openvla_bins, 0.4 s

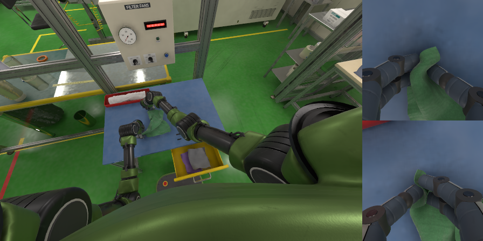R -252 -100 993, -7 21 98, 100 -4 8, 0, tips 0 -7 147, 12 4 148, -12 9 147. L -277 95 892, 0 46 89, 4 -89 46, 10, tips 0 14 145, 12 -11 147, -12 -15 147. Base. Camera 1654, 0 -47 -88

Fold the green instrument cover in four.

128 128 128 128 128 128 0 128 129 128 128 127 127 128 125 128 128 128 128 128 128 128 1 128 124 128 128 133 127 128 133 128 128 128 128
